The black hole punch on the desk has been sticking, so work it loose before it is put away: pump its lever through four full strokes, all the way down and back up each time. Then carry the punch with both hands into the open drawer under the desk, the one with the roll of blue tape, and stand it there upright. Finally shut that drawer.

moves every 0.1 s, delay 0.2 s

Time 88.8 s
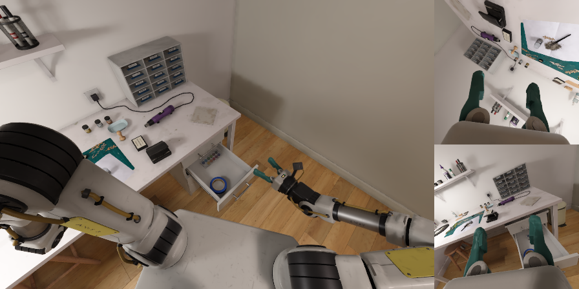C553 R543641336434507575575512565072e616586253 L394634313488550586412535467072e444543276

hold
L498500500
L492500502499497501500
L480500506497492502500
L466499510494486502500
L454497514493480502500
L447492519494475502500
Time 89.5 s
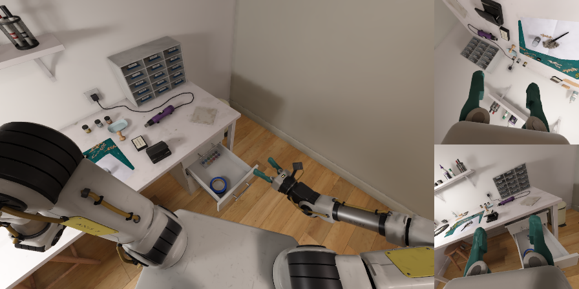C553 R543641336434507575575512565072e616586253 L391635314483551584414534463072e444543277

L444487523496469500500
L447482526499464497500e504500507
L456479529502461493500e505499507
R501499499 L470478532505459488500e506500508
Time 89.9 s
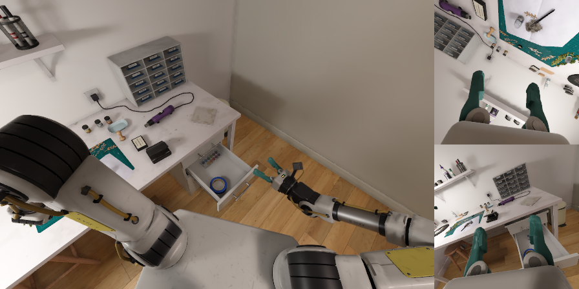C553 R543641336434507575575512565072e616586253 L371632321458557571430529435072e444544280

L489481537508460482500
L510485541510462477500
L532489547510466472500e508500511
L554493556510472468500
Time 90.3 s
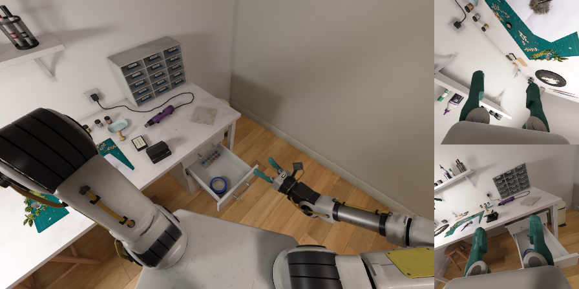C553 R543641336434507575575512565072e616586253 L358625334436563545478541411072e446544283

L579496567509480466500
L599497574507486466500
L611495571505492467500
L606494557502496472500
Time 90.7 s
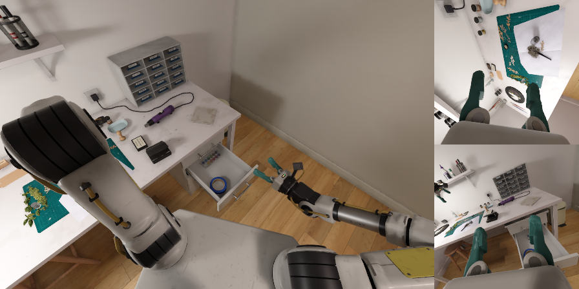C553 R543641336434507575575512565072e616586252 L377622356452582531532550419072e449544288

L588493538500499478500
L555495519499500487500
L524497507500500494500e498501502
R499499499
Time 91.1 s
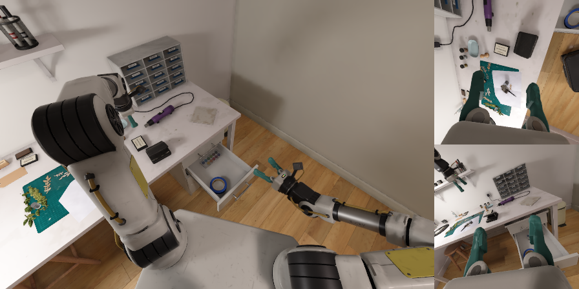C553 R543641336434507575575512565072e616586252 L417620379483593532555536425072e452545293

hold
hold
hold
hold
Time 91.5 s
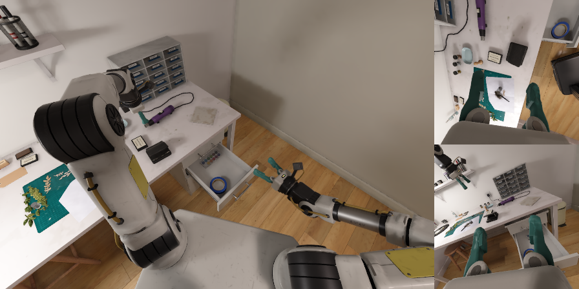C553 R543641336434507575575512565072e616586252 L424620382488594531557532425072e452545294

hold
L499499498
hold
L499499498
hold
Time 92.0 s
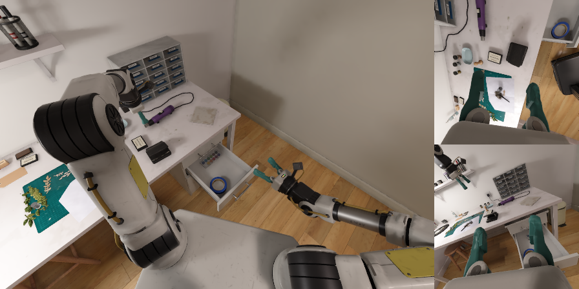C553 R543641336434507575575512565072e616586252 L424620382488594532557533425072e452545294

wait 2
R497499501498500502463 L500499499500500500460
R495498504495500504500 L500499499500500500460
R491497509490501506500 L500499499500500500460
R487496512486501508500
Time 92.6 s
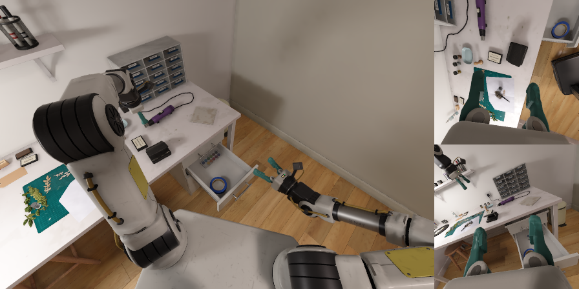C553 R543641336434507575575513565072e616586253 L424620381488594532557533425072e452545294

R482494517481501512500
R478493521478501515500 L499499498500500499460
R474492526474502517500 L499499499500500499468
R470491529471502519500 L500499499500500500500
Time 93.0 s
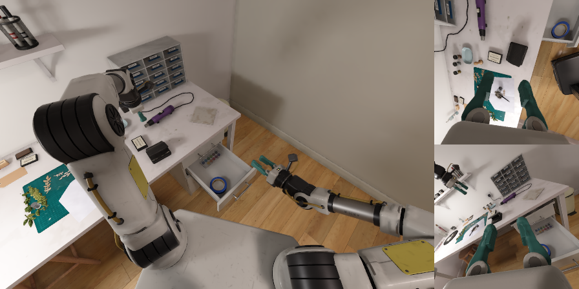C553 R538640342434513574573533560035e616586258 L424619381488594531557533425032e452545294

R467490532469502520500
R465489534469502520500
R463488536470502519500
R460487538471502519500
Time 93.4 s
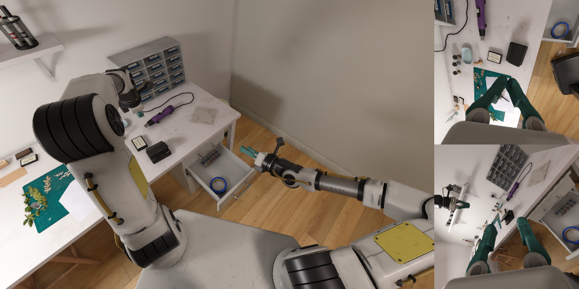C553 R526637353431524568561570538035e613586272 L424619381488594531557532425000e452545294

R458487540474502517500
R456487541476502515500
R456487542480502513500
R456486543483502511500
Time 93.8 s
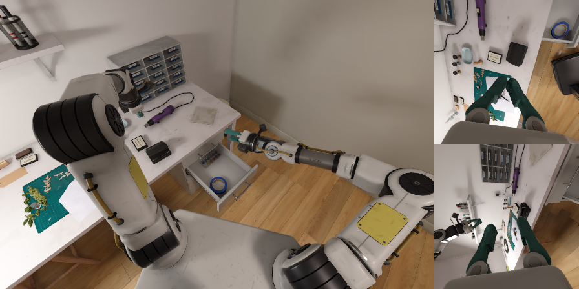C553 R511632369425531558540591504035e604590289 L424619381488594531557532425000e452545293

R458487540487501508500e459517536
R462488536491501506500e459515530
R470491530494501504500
R476492524496501503500
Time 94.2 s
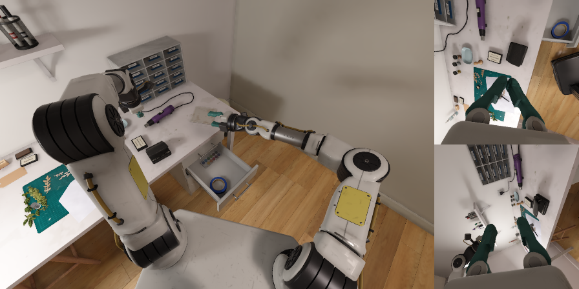C553 R493627386420533551526594480035e589595305 L424620381488594531557532425000e452545293

R483494517498501502500
R489496511
R495498506
hold
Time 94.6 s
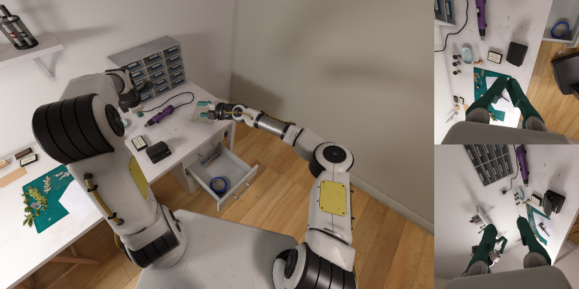C553 R482624396419532549521594473035e576599312 L424619381488594531557532425000e453545293

hold
hold
hold
hold
R501498498
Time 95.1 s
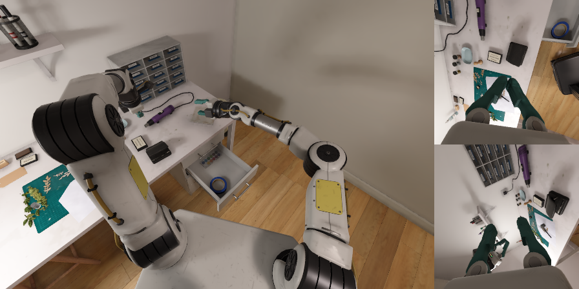C553 R480624398419532549521594473035e574599313 L424619381488594531557532425000e452545293

R502497498 L502498499
hold
hold
hold
hold
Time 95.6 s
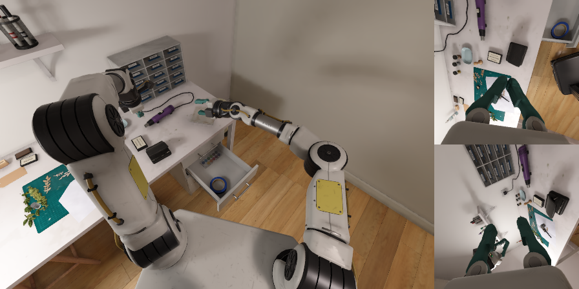C553 R481624397419532550521594473035e574599313 L424619381488594531557532425000e453545293

R501502498 L501502498
R501507498e500510500 L501507498e500508501
R501513499e500516500 L501513498e500515501
R501518499e499522500 L501518499e500521501
R500521499e500524500 L501521499e499522501
R500527498e500527501 L501526499e498524503
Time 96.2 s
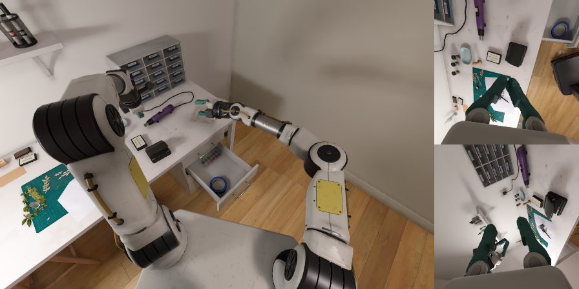C553 R481624397419532550521594473035e574599313 L424620381488594531557532425000e453545293

R501526498e500527501 L500526499e499524502
R501523499e500524500 L500523499e500523502
R501521499e499523500 L501521498e500523501
R501521499e499523500 L501521498e500523501
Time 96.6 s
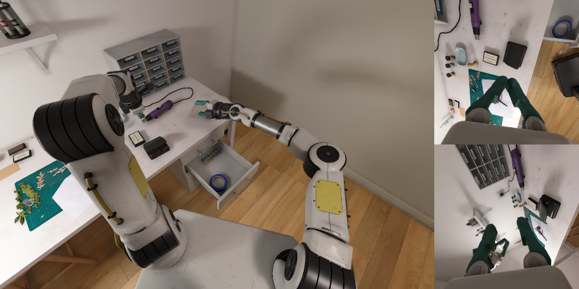C553 R480626397419532549521594473035e574601313 L424621381488594531557532425000e452545294

R501520498e500523500 L501520499e499523501
R501520499e500523500 L501520499e499522501
R500520499e499523500 L501520499e499522501
R500520499e499522500 L500520499e500522501
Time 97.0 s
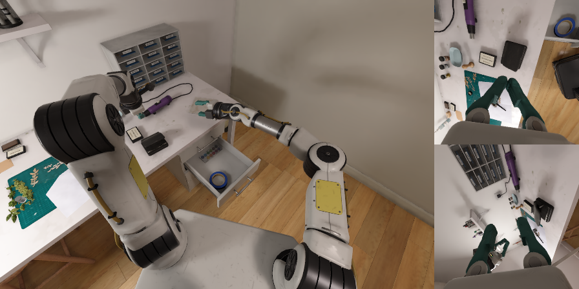C553 R481626397419532550521594473035e574600313 L424621381488594531557532425000e452545294

R501520498e500522500 L500520499e500522501
R501520498e500522500 L501520499e500522501
R501520499e500523500 L501520499e500522501
R500521499e499523500 L501520499e500522501
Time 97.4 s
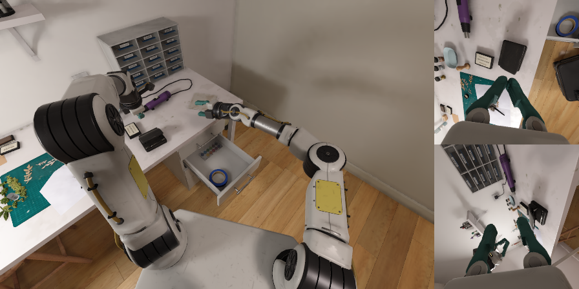C553 R481626397419532550521594473035e574600313 L424621381488594531557532425000e452545294

R501521499e499522500 L500520498e500522501
R501520498e500522500 L501520498e500522500
R501520499e500523500 L501521499e499523501
R500520499e499523500 L501520499e499523501
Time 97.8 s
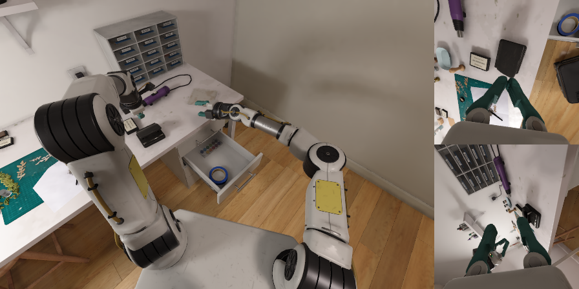C553 R480626397419532549521594473035e574601313 L424621381488594531557532425000e452545294

R500521499e499523500 L500520499e500523501
R501519499e500522500 L500519499e500523500
R501515499e500520500 L501515499e501522499
R501509499e500514500 L501510499e500516499
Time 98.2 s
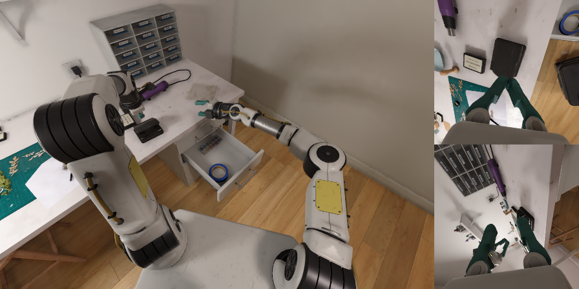C553 R480626397419532550521594473035e574600313 L424621381488594531557532425000e452545294

R500504498 Le500508500
hold
hold
hold
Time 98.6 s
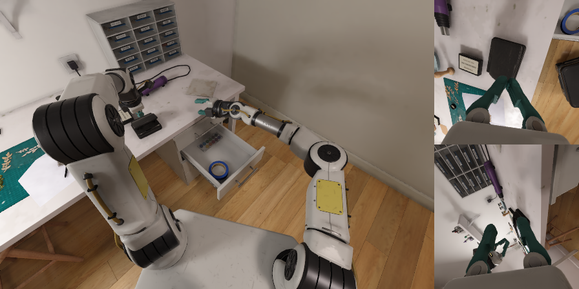C553 R481623397419532550521594473035e574599313 L424619381488594531557532425000e452545293

L500504501
R501499499 L499509503
L499516506
L499521508
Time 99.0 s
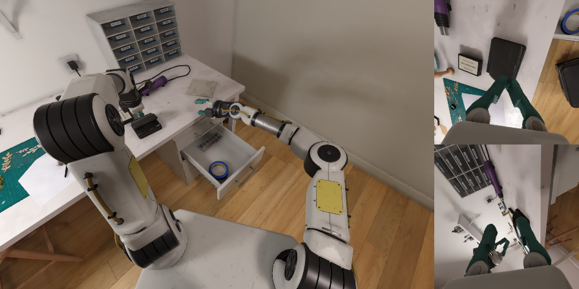C553 R480624397419532550521594473035e574599313 L424620382488594531557532425000e452545294

L499524508
L500523504
L501521500
L502519498
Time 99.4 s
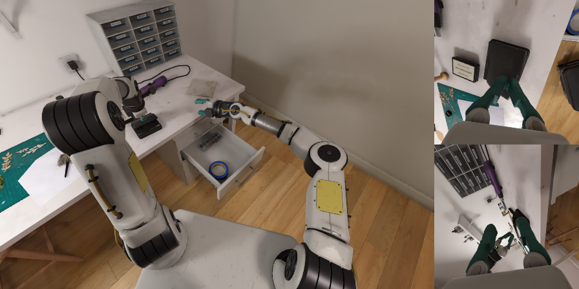C553 R481624397419532550521594473035e574599313 L423629385488594531557532425000e450548298

L502520497
L501521498
L500521499
L500521499
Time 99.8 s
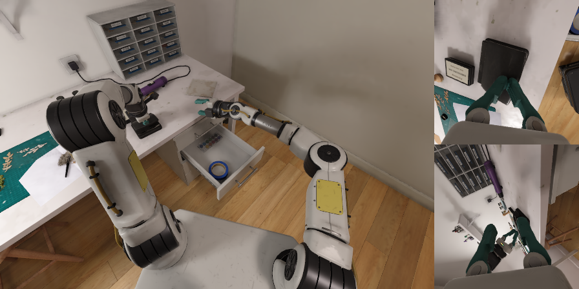C553 R480623398419532550521594473035e574599314 L423634385488594532557533425000e448550302

L500520500
L500519500
hold
hold
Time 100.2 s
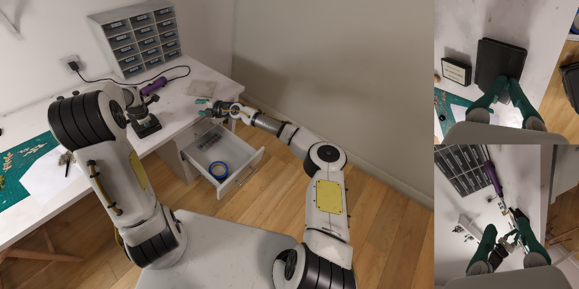C553 R480623398419532550521594473035e573600315 L423636385487594532557533425000e448550303

hold
L498508502
L497499503
L497491504
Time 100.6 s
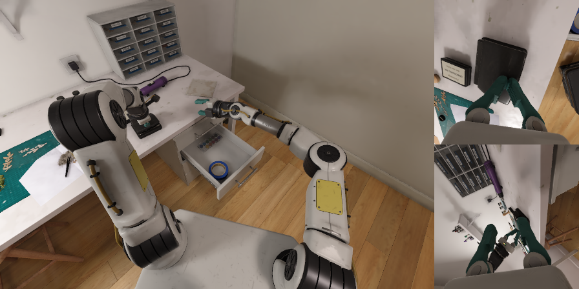C553 R480623398419532550521594473035e573600315 L423636385487594532557533425000e448550303

L497486503
L499488502
L500492500
L501503498
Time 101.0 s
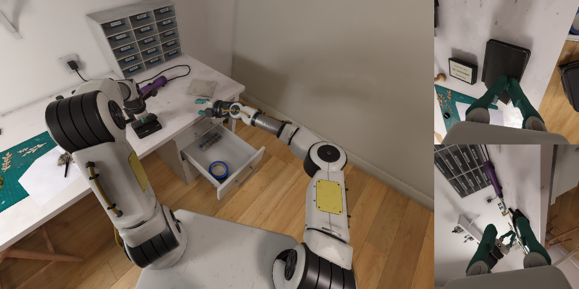C553 R481624398419532549521594473035e574599313 L423630385488594531557532424000e449549300

L502517496
L503523496
L502523497
L501523498
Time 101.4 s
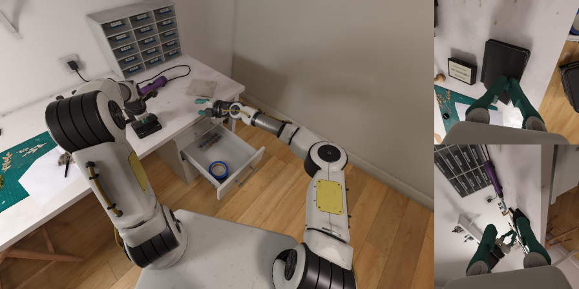C553 R480623398419532550521594473035e574599314 L423632385488594532557533425000e449549301

L501522499
L500522499
hold
L499510501
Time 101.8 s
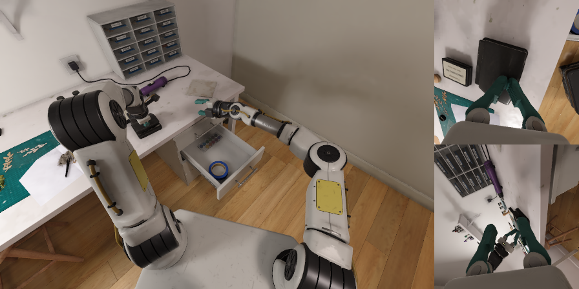C553 R480623398419532550521594473035e574600315 L423636385487594532557534425000e448550303

L498499502
L497490503
L497485503
L499487501
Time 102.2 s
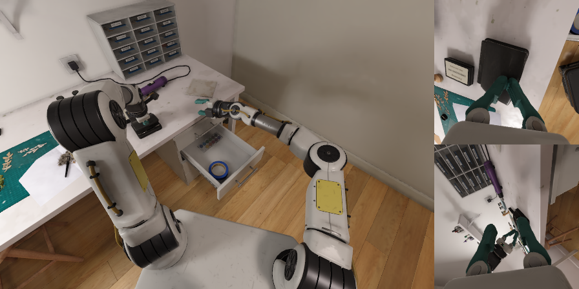C553 R480624398419532550521594473035e574600314 L423633385488594532557533425000e449549302

hold
L501504498
L502517497
L502522497
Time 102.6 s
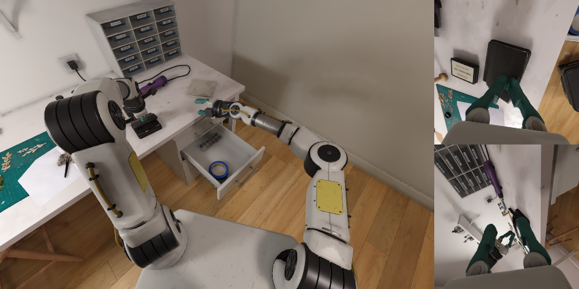C553 R480623397419532550521594473035e574599313 L423629385488594531557532425000e450549300

L503523497
L502523498
L501522498
L500521499
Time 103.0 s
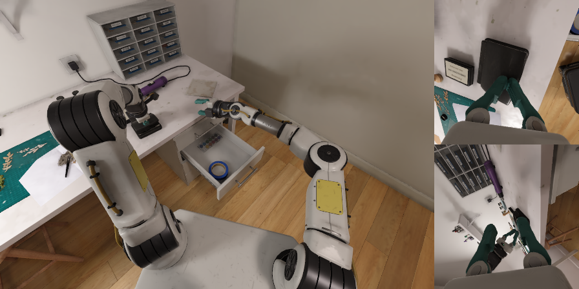C553 R480623398419532550521594473035e574599314 L423635385488594532557533425000e448550302

hold
L499510501
L498500502
L497490503
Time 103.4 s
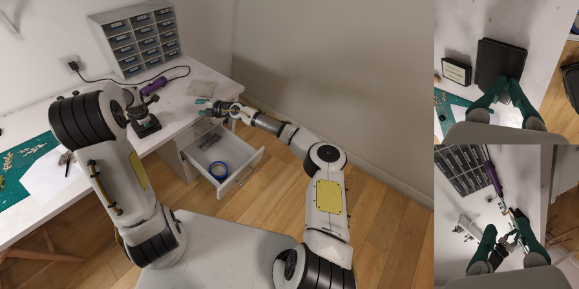C553 R480623398419532550521594473035e573600315 L423636385487594533557534425000e448550303

L498485503
L499487501
hold
L501504498
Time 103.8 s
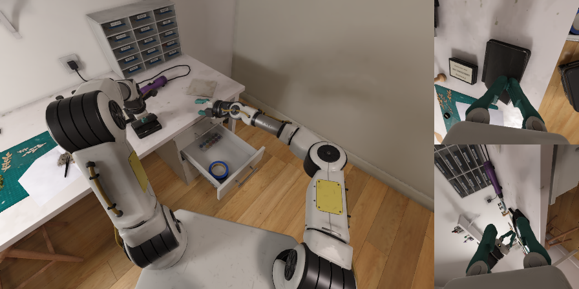C553 R481624398419532549521594473035e574599313 L423630385488594531557532424000e449549300

L502517497
L502522497
L502523497
L501523498
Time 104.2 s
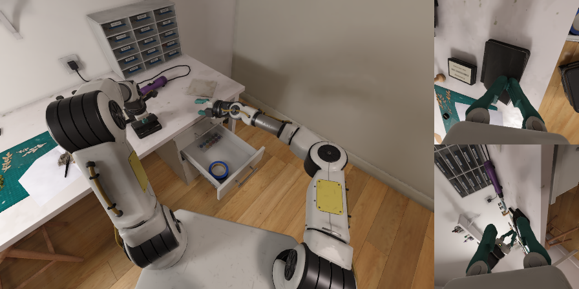C553 R480623398419532550521594473035e574599314 L423632385488594532557533425000e449549301

L501523499
L500522499
hold
L498510501
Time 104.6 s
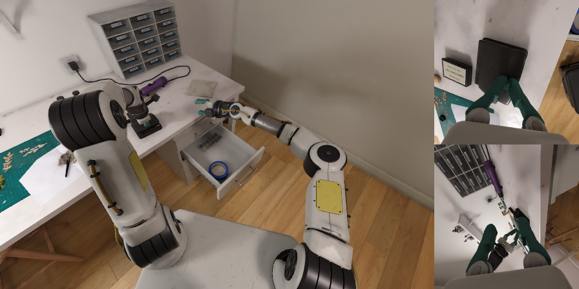C553 R480623398419532550521594473035e573600315 L423636385487594532557534425000e448550303

L497499503
L497491503
L497486503
L499485501
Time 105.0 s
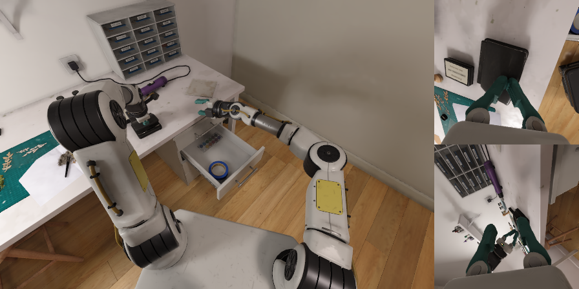C553 R480624398419532550521594473035e574600314 L423633385488594532557533425000e449549302

L500485499
L500488499
L501494499
hold
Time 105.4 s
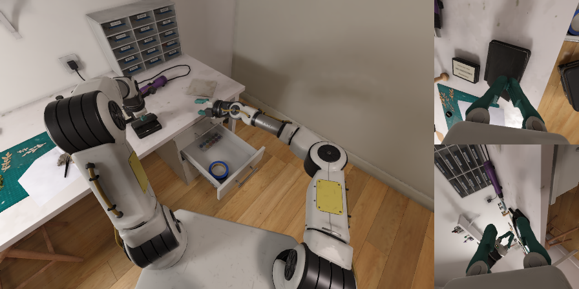C553 R480623397419532550521594473035e574599313 L423628385488594531557532425000e450549299

hold
hold
R496500498 L500498496503500501535
R491501496 L500498494506501502500
R482502494 L501498490510502505500
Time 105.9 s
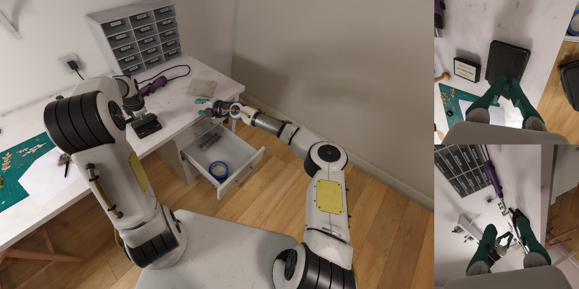C553 R481624397419532550521594473035e574599313 L423627385488594531557532425000e450548299

R476502492 L501497487514503507500
R471503491 L502497483517504508500
R470504490 L502496483518504508500
R470504491 L501497484517504508500
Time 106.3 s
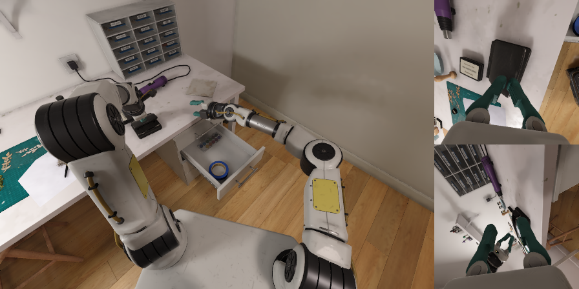C553 R474625396419532549521594473035e570598314 L423627382484589543553545428012e453545293

R471503491 L500498486516504508500
R472503491 L497501489515503508500
R473503491 L495502491516503507500
R473503492 L494504493516504507500e484502497
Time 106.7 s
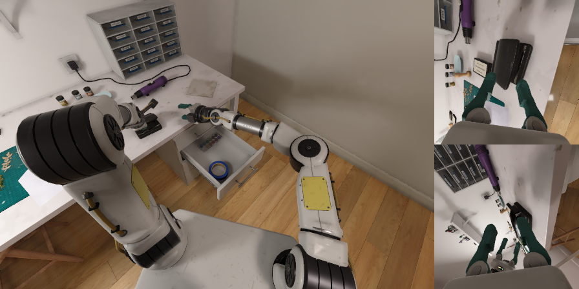C553 R462627393419532549521594473035e561595316 L424626376478574564543566439035e457542283

R471503491 L494505495517504508500
R469503491 L492506496518504508500
R470504490 L493506496518504508500
R474503492 L493505495515503507500
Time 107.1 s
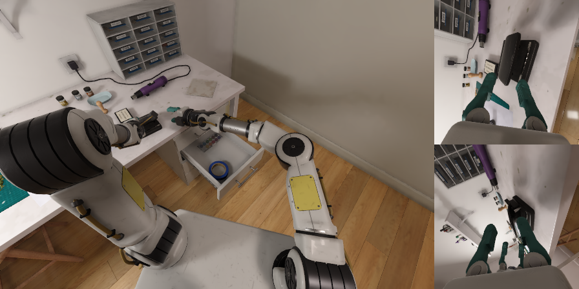C553 R450628390419532549521594473035e551593316 L421628374474555579532582453035e452542282

R482501493 L496503496512502506500
R490500496 L498501497507501503500
R496499497
L500499499501500500500
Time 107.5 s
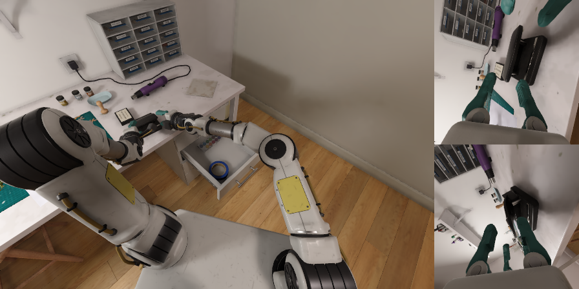C553 R440630387419532549521594473035e542592315 L419630372473535590522593470035e442546285

hold
hold
R498500501 L500500501
R494502503 L499501504
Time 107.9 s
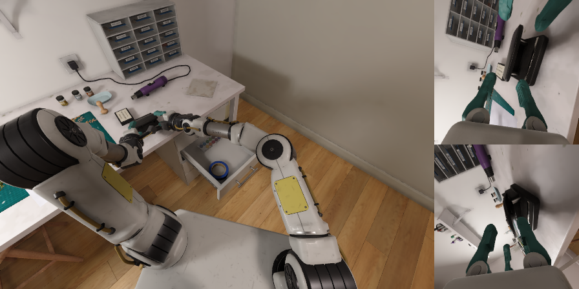C553 R438630386419532550521594473035e540592315 L418631372474532591521594473035e441546285

R489504506 L497503509
R486505507 L496504512
R486505508 L496504514
R486504507 L497504514
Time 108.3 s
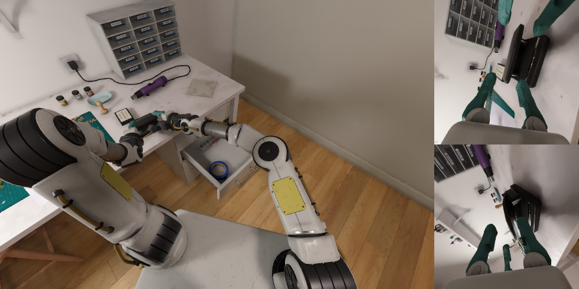C553 R436631388419532549521594473035e538595315 L418631374474532591521594473035e439547287

R487503507 L497504513
R489503506 L497503512
R493503505 L498502509
R496502502 L499501506
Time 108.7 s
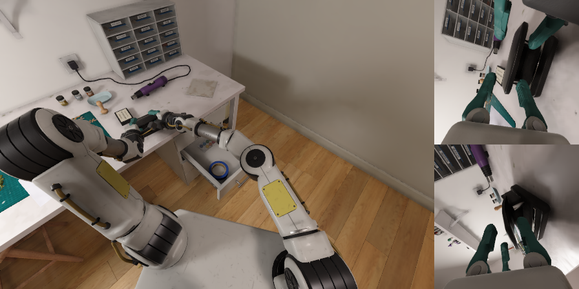C553 R430633391419532549521594473035e530604313 L416634380474532591521594473035e435551290

R498501500 Le494504501
hold
hold
hold
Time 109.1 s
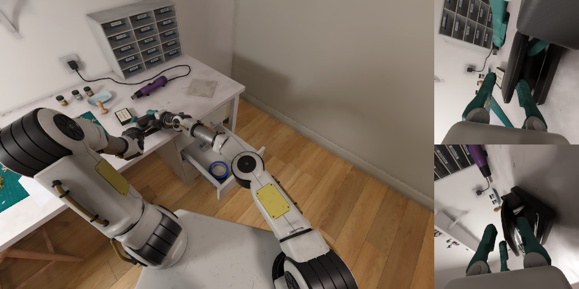C553 R428634393419532549521594473035e524609311 L415635383474533591521594473035e433553292

R501498499500500500465 L501499499500501500465
hold
hold
hold
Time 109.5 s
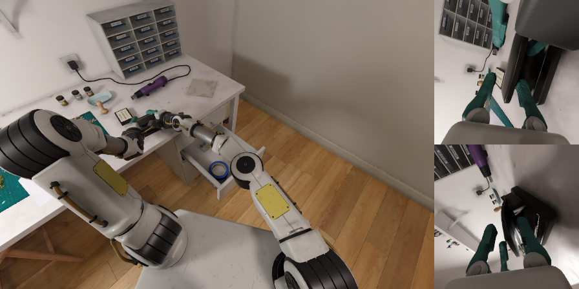C553 R427634393419532549521594473035e524609311 L415635383474533591521594472035e432553292

hold
hold
hold
hold
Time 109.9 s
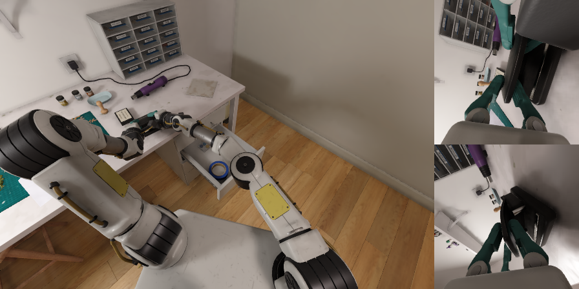C553 R427635393419532549521594473008e524609311 L415635383474533591521594472008e432553292

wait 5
R502497498
hold
hold
hold
